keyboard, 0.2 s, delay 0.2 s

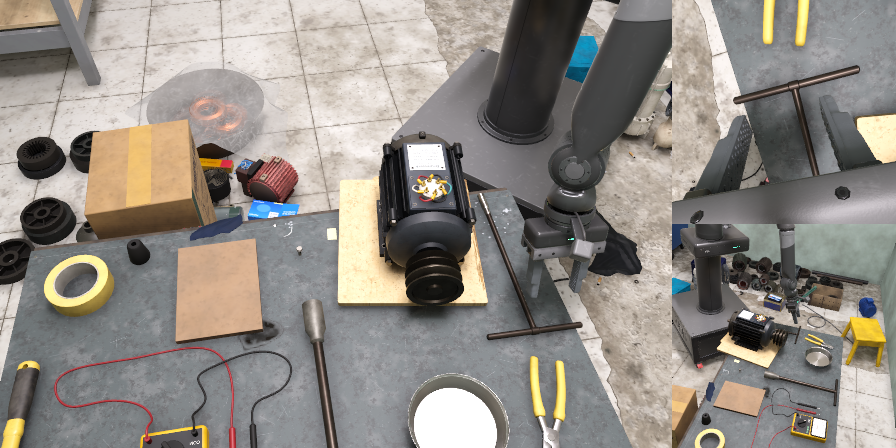R 339 757 474, 4 94 -33, -99 0 -13, 60. Camera 871, -1 78 62, 100 1 0

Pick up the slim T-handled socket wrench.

> a4 f15 w18 i3 x30
